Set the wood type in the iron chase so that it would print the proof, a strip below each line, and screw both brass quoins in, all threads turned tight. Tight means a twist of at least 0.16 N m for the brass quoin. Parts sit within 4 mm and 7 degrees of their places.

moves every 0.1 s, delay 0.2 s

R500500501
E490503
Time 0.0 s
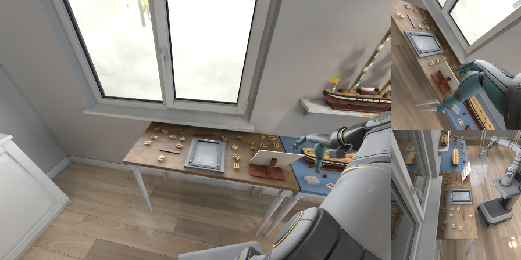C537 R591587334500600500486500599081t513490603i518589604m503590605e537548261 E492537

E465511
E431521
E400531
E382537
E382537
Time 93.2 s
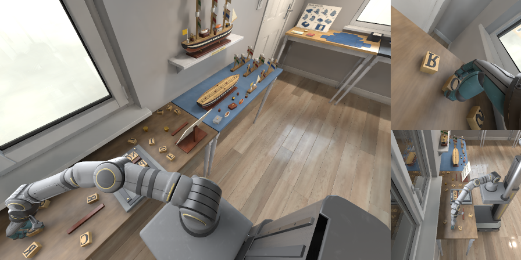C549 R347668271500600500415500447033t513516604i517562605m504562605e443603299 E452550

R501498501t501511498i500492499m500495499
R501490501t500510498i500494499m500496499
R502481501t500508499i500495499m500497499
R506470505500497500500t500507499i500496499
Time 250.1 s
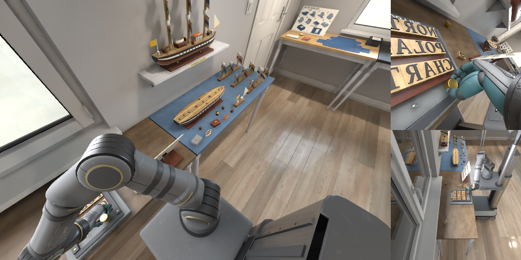C549 R415659280499600500536500593021t513522604i519556605m505556605e461562288 E452550

R499500501499550500500t500504500i500499500m500499500
R499499501499528500500t500499500i500501500m500501500
Rt500499500m500501500
Rt501498500i500502500m500502500
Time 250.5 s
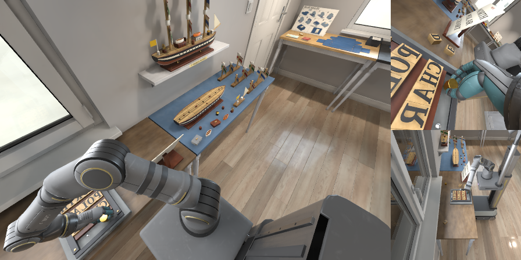C549 R415659280500600500588500547023t512521605i519556605m505556605e454570290 E452550

Rt501498500i500503500m500502500
R500500501t501496500i500504500m500504500
Ri500502500
Ri500501500
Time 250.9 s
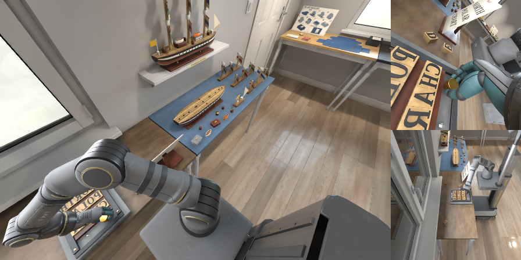C549 R415659280500600500591500543027t513519605i520559605m505559605e454571291 E452550

Rt500499500i500501500
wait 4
R501499502
hold
hold
hold
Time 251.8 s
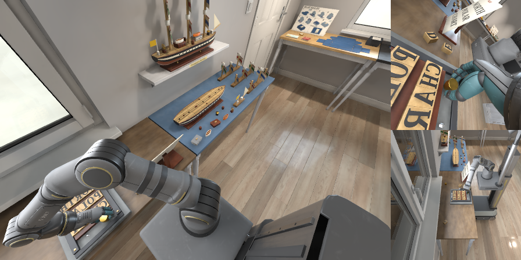C549 R415659280500600500590500543033t513516604i520562605m505562606e454571291 E452550

hold
R500499500500477500500
R500498500500455500500
R500497500501436500500
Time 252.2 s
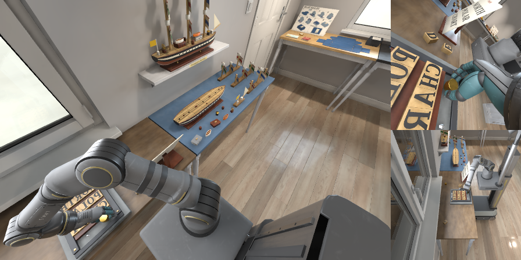C549 R415659280500600500590500543033t513516604i520562605m505562606e454571291 E452550

R500497500501430501500
R500498500500428500500
R501499500500428500500
R501499500500428500500
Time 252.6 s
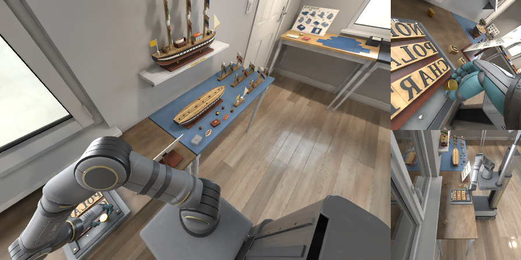C549 R415659280500600500542500591033t513516604i520562605m505562606e458566289 E452550

R501499501501429500500
R501499501501432500500
R501499501500436500500
R501500500500441500500
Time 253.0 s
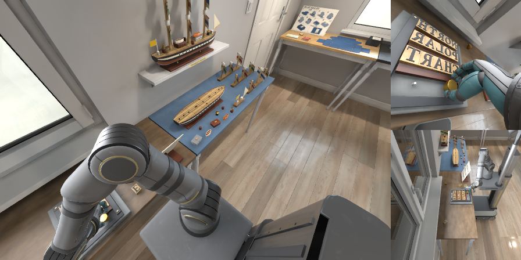C549 R414659280499600500462500593033t513516604i520562605m505562606e469556288 E452550

R501500500500445500500
R501500500500447500500
R501499500500448500500
R502500501500449499500
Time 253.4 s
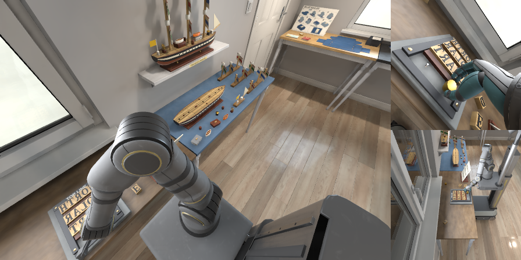C549 R414659280499600501412499548033t513516604i520562605m505562606e481549289 E452550

R503501500500450498500
R503502501500451498500
R501500502500452499500
R499498502499452501500
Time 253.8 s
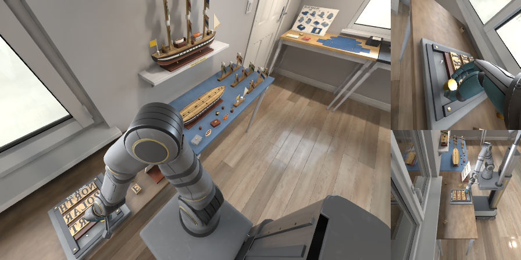C549 R415659280500600500400500492033t513516604i520562605m505562606e485548294 E452550

R498497502499451502500
R498497502499448502500
R498498502500443501500e492544551
R499499502500437500500
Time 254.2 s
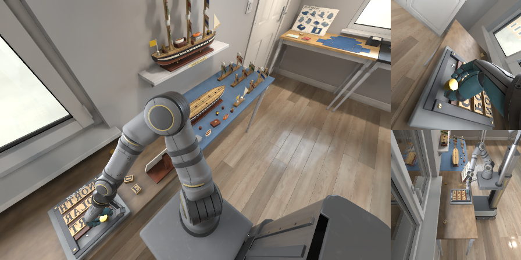C549 R415659280500600500419501441033t513516604i520562605m505562606e487556315 E452550

R499500501500432500500
R500500501500429499500
R501500501500428499500
R501500501500428499500
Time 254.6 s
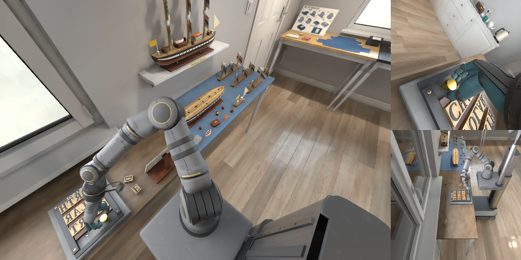C549 R414659280499600501478500402033t513516604i520562605m505562606e482571330 E452550

R501501500500428499500t500503500i500498500m500497500
R501502500500427499500t500505500i500496500m500495500
R501503499501431499500t500505500m500495500
R501502499501450499500t500505500i500496500m500499500
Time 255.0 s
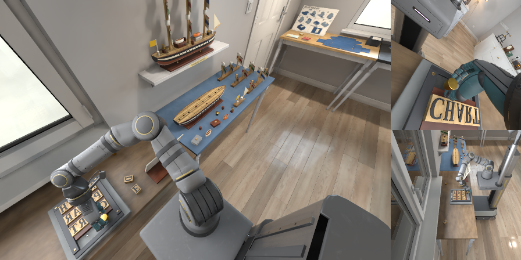C549 R415659280499600500557500418030t513518605i520561605m505560606e468584329 E452550

R501500500501477500500t500502500i501500500m500499499
R501499501500513500500t500507498i500497499m500495498
R501499501500543500500t501517495i499492498m500490497
R501499501500562500500t502524491i498488497m500487495
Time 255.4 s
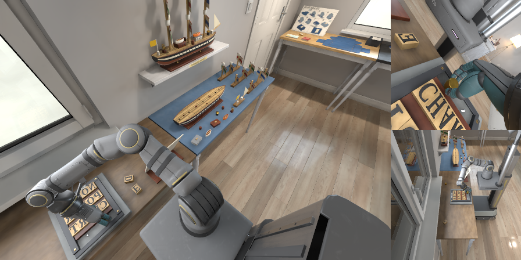C549 R415660280500600500590500457024t513522605i520559605m505558605e457589321 E452550

R501499501500571500500t503525490i498488497m500487495
R501499501499573500500
R500499501499574500500t503523491i499490497
R500499500499574500500t503520493m499489496
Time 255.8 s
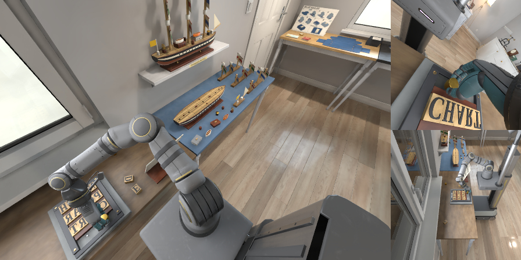C549 R415660280500600501545501410020t512524604i520557605m505556605e466584328 E452550

R500499500499573500500t503518493i499491497m499490496
R500499500499570500500t502516495i499493498m500491497
R500499501499566501500t501515495i499494498m500493497
R500499501500559501500i499495499m500494498
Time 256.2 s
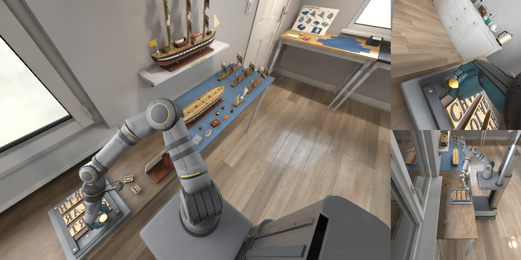C549 R415660280500600500464500407020t513523604i520556605m504555605e481572330 E452550

R500500501500554500500t501515496
R500500500500550500500
R500500500500548500500
R499499501500548501500
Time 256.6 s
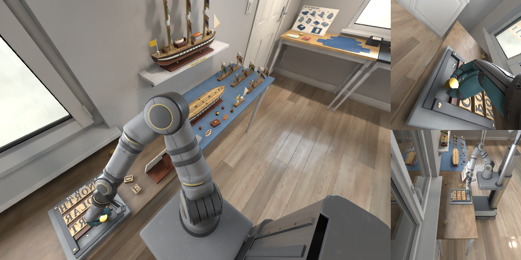C549 R415660280500600500417500444021t513523604i520557605m505556605e486557317 E452550

R499498501500548501500t503514496e495485438
R498498501500549502500t503515496
R498498501501551501500
R499499501501552500500t502516495
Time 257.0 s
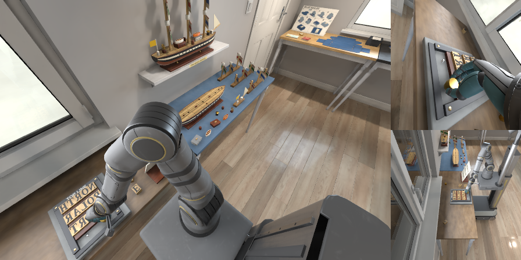C549 R415660280500600499400500503021t513522604i520556605m505556605e484549295 E452550

R499499501501553499500t502516495i499496499m500496498
R500500501500555499500t502515495i499497499m501497499
R500500500500557499500t502515496i499498499
R500500500499562499500m500498499
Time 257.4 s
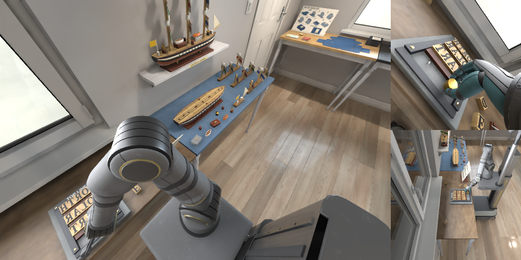C549 R415660280499600500419499559021t513521604i520555605m505554604e481549286 E452550

R499500500499567499500t502517495i499497499m500497499
R499500500499570499500e459530502
R499500500499572499500t502518494i499496499m500496498
R499500500499572500500t503519494
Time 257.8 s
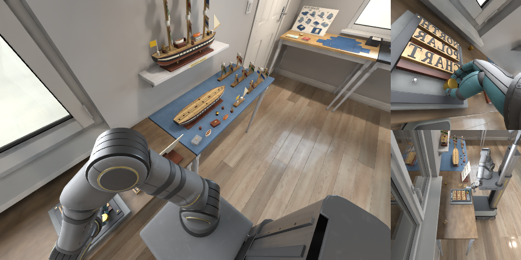C549 R415660280499600500477500597021t513521604i519556604m505555605e470555285 E452550

R499500501500572500500t503520494i500493499m500493498
R499500501500572500500t503521493
R499500501499569500500t502516496i499494499m500494499
R499500502499550500500t501506499i499498499m500498499e487519517
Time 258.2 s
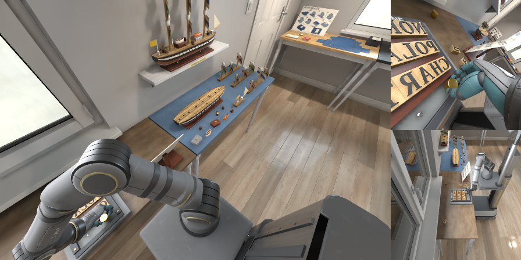C549 R415660280499600501556500583021t512522604i520556605m505555605e459564286 E452550

Rt500499500i499501500m500501500
R499500501499510500500i500502500m500502500
R498500501t501499500i500503500m500503500
Rt501499500i500503500m500503500
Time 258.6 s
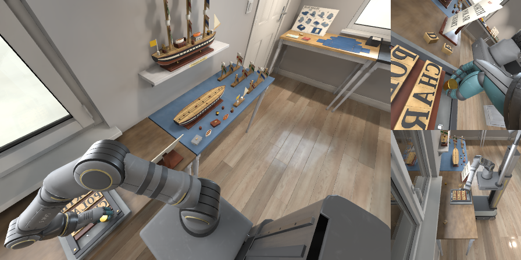C549 R415660280500600501590500543024t512520605i520556605m505556605e454570290 E452550

R499500501t501497500i500503500m500503500
Ri500501500
Ri500501500m500502500
R500499501500487500500i500501500m500502500
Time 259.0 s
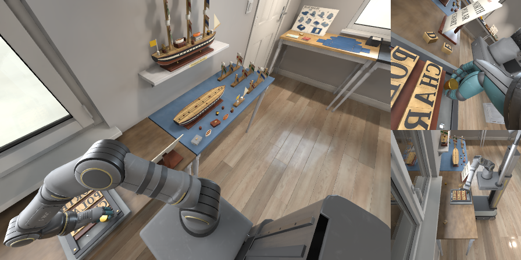C549 R415660280500600500591500542029t512518604i520560605m505559605e454571291 E452550

R500497500500465500500i500502500m500502500
R500496500500444500500
R500496500500432500500
R501498501500428500500
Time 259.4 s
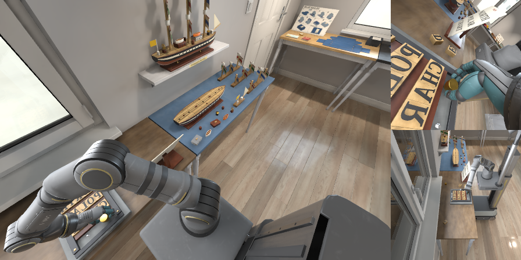C549 R415659280500600500580500560032t513517604i520561605m505561605e454570290 E452550

R501499501500427500500
R501499500500428500500
R501499500500428500500
R501499500500431500500
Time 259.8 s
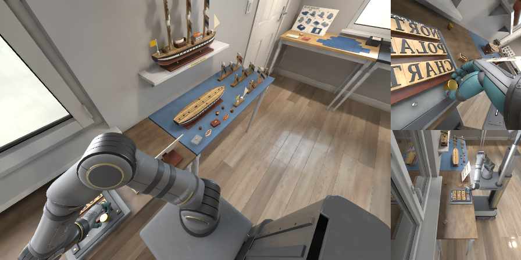C549 R415659280500600500511500599032t513517604i520562605m505562605e462562288 E452550

R501499501500434500500
R501499501500439500500
R501500500500443500500
R501500500500446500500
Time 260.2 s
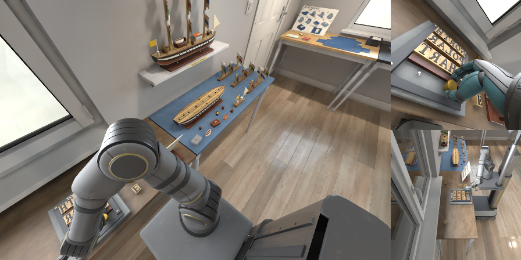C549 R414659280500600500437500578032t513517604i520562605m505562605e474553288 E452550

R501500500500447500500
R501500501499448500500
R503501501499450499500
R503501501500451499500
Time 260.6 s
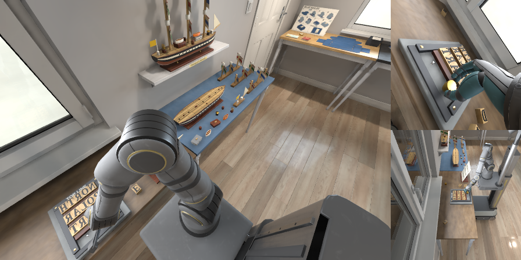C549 R414659280499600500404499526032t513517604i520562605m505562605e483548289 E452550

R502500501500452499500
R499498501500453501500
R498497502499453502500
R498497502499451502500e501535561
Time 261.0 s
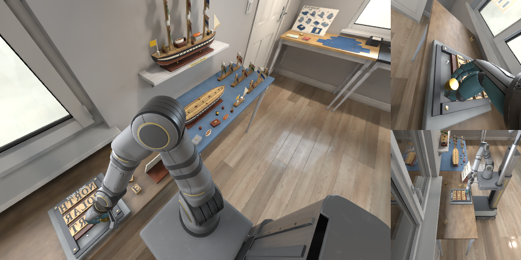C549 R415659280502600500404502471033t513517604i520562605m505562605e486550301 E452550

R498498502499446501500
R499499501499440500500
R499500501500435500500
R500500502500431500500
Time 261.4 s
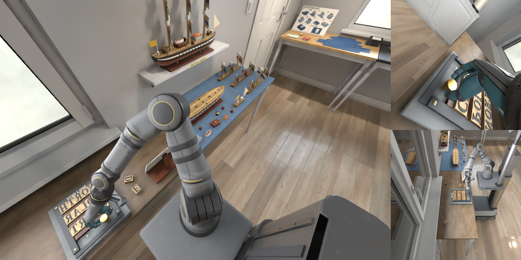C549 R415659280500600500430500429033t513517604i520562605m505562605e486561322 E452550

R500500501500428500500
R501501501500427500500
R501501501500427499500
R501501500500427499500t500506500i500496500m500495500
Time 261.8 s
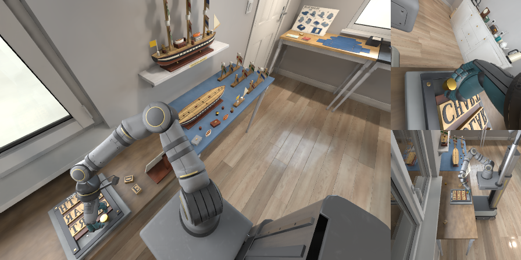C549 R414659280499600500509500400033t513517604i520562605m505562605e477576331 E452550

R501502500501427499500
R501502499501440499500m500495500
R501501500501462500500i501500500m500499499
R501500501500495500500t501511497i500495499m500495498
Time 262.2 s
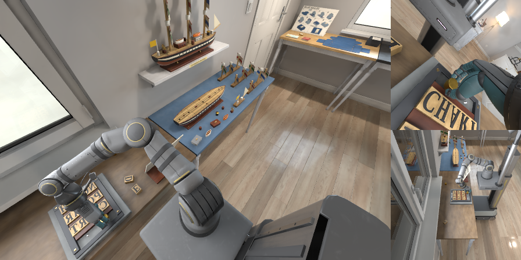C549 R415660280500600499580500440025t513521605i520559605m505559605e461587325 E452550

R501500501500529500500t502522492i499490497m499490496
R501500501500554500500t502525490i498488497m499488495
R501499500500568500500t503522492i498491498m500489496
R501499500500572500500t502518494i499492498m500491497
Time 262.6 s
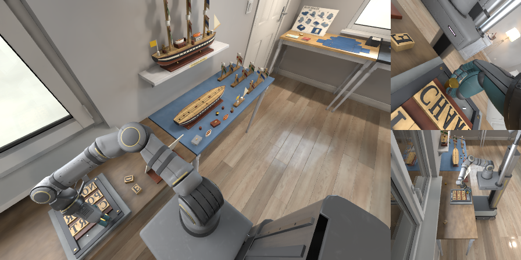C549 R415660280500600500582500442020t513524604i520557605m505557605e458588322 E452550

R501499500499573500500t502516494i499493498m500492497
R500499500499573500500t501515495i499494498
R500499500499573500500m500493498
R500499500499571500500t501517495
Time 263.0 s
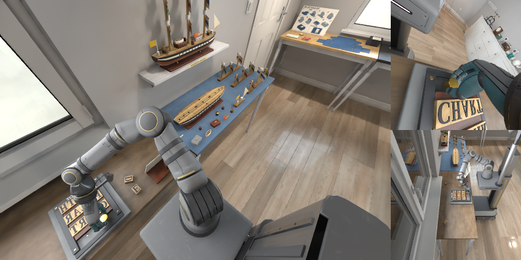C549 R415660280500600500514501401021t513524604i520557605m505557604e472580330 E452550

R500499500499568500500t502519493i499493498m500492497
R499499501500562500500t502520493
R499500500500556500500t503522493i499491498m500490497
R499500500500550501500m500489497
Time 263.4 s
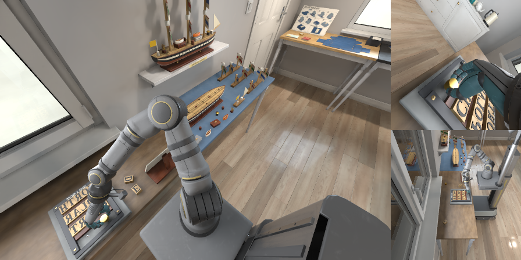C549 R415660280501600500439500421020t512523604i520556604m505556605e484566327 E452550

R499500500500548501500
R499500501500547500500
R499499501500547500500t502519494i498492498m499491497
R498498501500548501500t502517495i498493499
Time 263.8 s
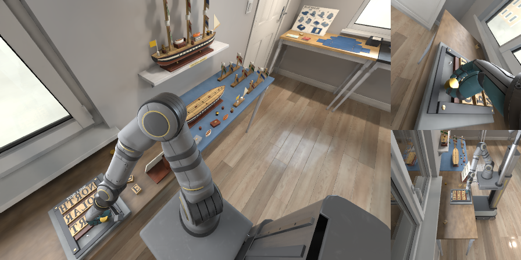C549 R415661280501600499405500468020t512524604i521556605m506556605e485554310 E452550

R498498501501550501500t502516495m500492497e494496457
R498499501501551501500t502516495i499494498
R499499501501552499500t502515496i499496499m500494498
R499500501500554499500t501515496i499497499m500496499
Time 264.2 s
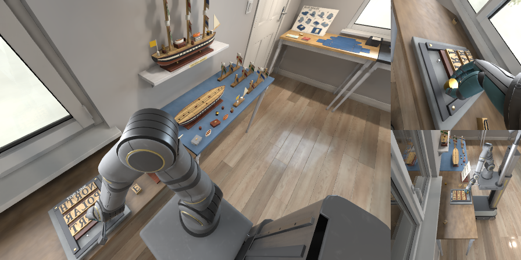C549 R415660280499600499403499523021t513522604i520555605m505555605e483548290 E452550

R499500500500556499500t501514496
R499500500500560499500i500497499m500497499
R499500500500564499500
R499500500500568499500t502514497i500498500
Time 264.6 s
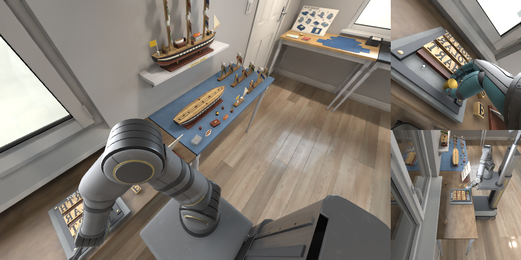C549 R415660280499600500435500576022t512521605i519555605m506555605e478551286 E452550

R499500500500571499500
R499500500499572499500t502515496i499498499
R499501500499573500500t502514496
R499501500500573500500t502513497
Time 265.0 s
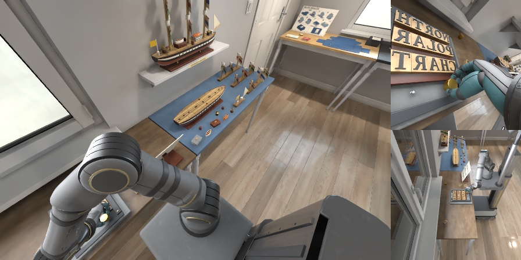C549 R415660280500600500506500600022t512521605i520556605m506555605e466558285 E452550

R499501500500573500500t503514497
R499500501500560499500t501507499i500499500m500498500e482524518
R499499501499538500500t499500500i500499500m500499500
Rt500499500i500501500m500501500e495510514
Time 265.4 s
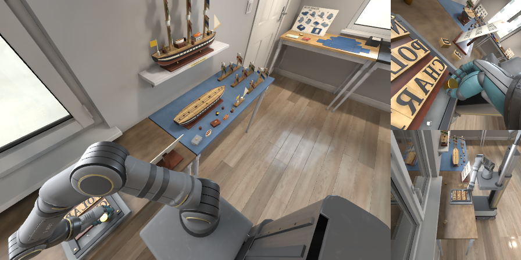C549 R415660280500600500578500563022t512521605i520556605m506555605e456567287 E452550

Rt501499500i500502500m500502500
Rt501499500i500503500m500503500
R498500501500500500500t501498499i500503500m500503499
R499500501t500496499i500503500m500504499
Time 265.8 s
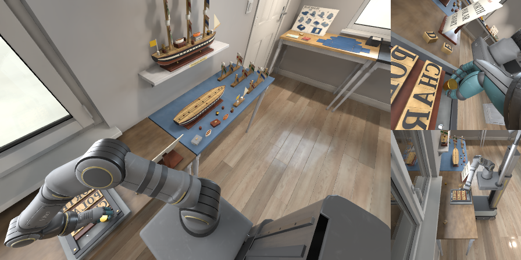C549 R415660280500600500590500543025t511519605i520557605m506557605e454571291 E452550

Rt501497500m500504500
R500500501500496500500i500502500
R500498501500478500500t501500500
R500497501499456501500i500501501
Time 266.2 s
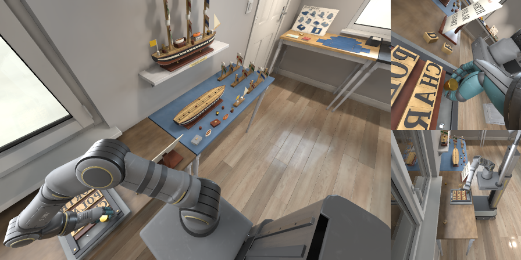C549 R415660280500600500590500543032t512516604i520560605m506562605e454571291 E452550

R500497500500438501500
R500498500500430501500
R500498500500428500500
R501499500500428500500
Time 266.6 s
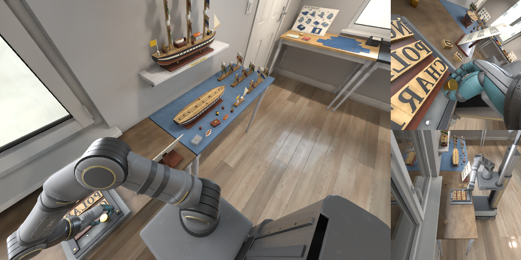C549 R415659280499600500560501580033t513516604i520562606m506562605e456568290 E452550

R501499501501429500500
R501499500501430500500
R501499501501433500500
R501499500500436500500
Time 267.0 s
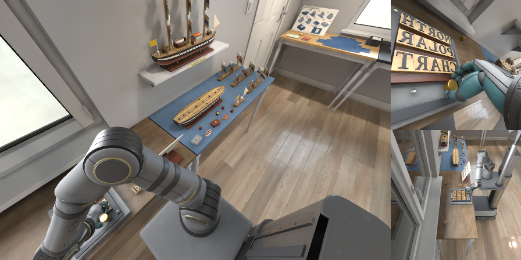C549 R414659280500600500482500598033t513516604i520562606m506562605e465559289 E452550

R501500501500440500500
R501500500500444500500
R501500500500447500500
R501499500499448500500
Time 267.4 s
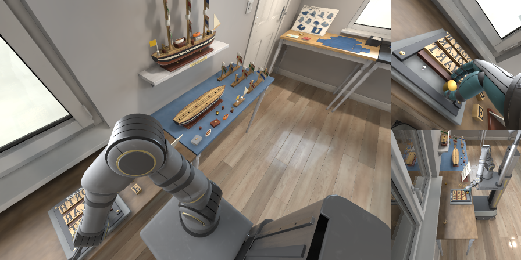C549 R414659280500600500421499561033t513516604i520562606m506562605e478551289 E452550

R502500500499449500500
R503501501500450499500
R503501501500451499500
R501500502500451500500
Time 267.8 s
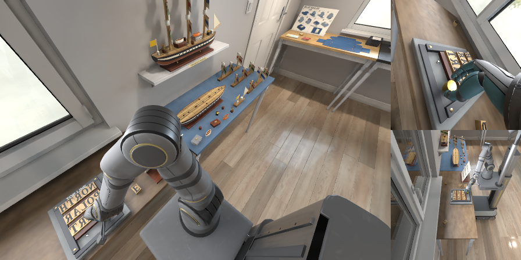C549 R414659280499600500400499507033t513516604i520562606m506562605e485548292 E452550

R499498502499452501500
R497497502499451501500
R497497502500447501500e498539557
R498499502500442501500
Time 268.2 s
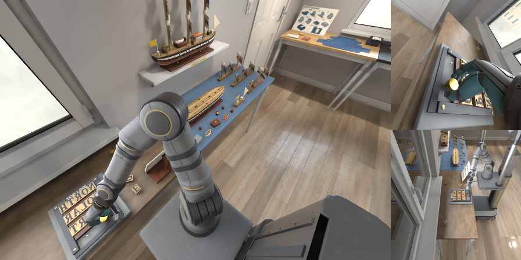C549 R415660280501600500412501453033t513516604i520562606m506562605e486553310 E452550

R499499501499436501500
R500500501499432500500e471547527
R500500501500430500500
R501500501500429500500
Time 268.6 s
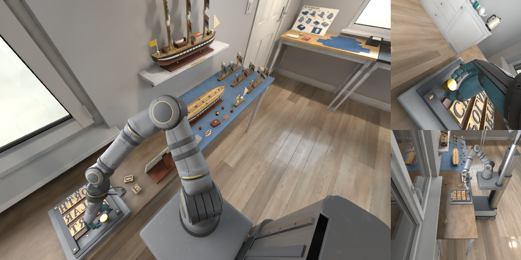C549 R414659280500600500460500408033t513516604i520562606m506562605e484567328 E452550

R501500501500428500500
R501501500500428499500t500502500i500496500m500497500
R501502500501428499500t500505500i500494500m500495500
R501503499501432499500i500494500
